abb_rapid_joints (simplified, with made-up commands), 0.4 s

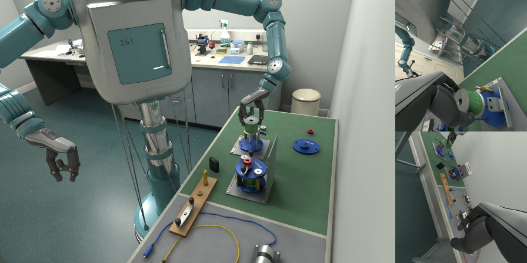R joints 33 64 -50 104 73 -40 -43, 459 -303 210, 31 -14 -94, 42 91 0, 12, tips 15 28 124, 15 65 126, 7 44 74. L joints 41 75 -81 94 127 -44 -131, 313 343 121, 31 -12 -94, 35 94 0, 30, tips 15 -16 124, 15 -76 125, 7 -45 63. Torso joints 491. Base. Camera 1092 -105 656, -81 24 -53, 33 94 -9
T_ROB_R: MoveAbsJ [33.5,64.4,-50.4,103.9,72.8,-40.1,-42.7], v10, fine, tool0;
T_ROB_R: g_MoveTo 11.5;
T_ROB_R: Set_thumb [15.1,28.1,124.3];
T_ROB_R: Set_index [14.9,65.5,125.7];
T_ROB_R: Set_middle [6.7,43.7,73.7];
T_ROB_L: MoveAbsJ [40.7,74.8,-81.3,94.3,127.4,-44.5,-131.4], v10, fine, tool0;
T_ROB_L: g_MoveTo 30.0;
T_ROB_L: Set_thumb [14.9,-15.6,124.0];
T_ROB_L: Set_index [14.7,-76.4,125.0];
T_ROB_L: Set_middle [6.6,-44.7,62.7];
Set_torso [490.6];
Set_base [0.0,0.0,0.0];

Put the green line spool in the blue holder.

T_ROB_R: Set_thumb [15.0,28.2,124.3];
T_ROB_R: Set_index [14.7,65.3,125.7];
T_ROB_R: Set_middle [6.6,43.1,73.2];
T_ROB_L: MoveAbsJ [39.9,73.3,-80.9,91.7,128.6,-45.3,-133.2], v30, fine, tool0;
T_ROB_L: g_MoveTo 14.8;
T_ROB_L: Set_thumb [15.4,-29.0,122.1];
T_ROB_L: Set_index [16.1,-63.5,123.0];
T_ROB_L: Set_middle [6.6,-44.8,62.6];
Set_base [-0.1,0.1,0.0];
